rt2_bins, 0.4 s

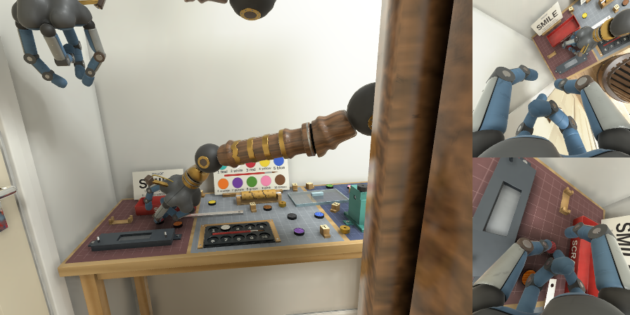R 662 303 22, 41 56 -73, 81 -59 0, 12, tips 0 -12 178, 50 0 179, 0 20 176, 26 0 113. L 541 434 448, 39 0 -92, 0 -100 0, 30, tips 0 22 179, 50 0 179, 0 -27 179, 26 0 114. Camera -128 247 402, 94 -25 -25, -27 -96 -6

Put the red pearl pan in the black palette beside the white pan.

0 126 124 137 128 129 125 255 128 128 128 128 128 128 128 128 128 128 128 128 128 128 128 128 128 128 217 128 128 128 128 128 128 128 128 128 128 128 128
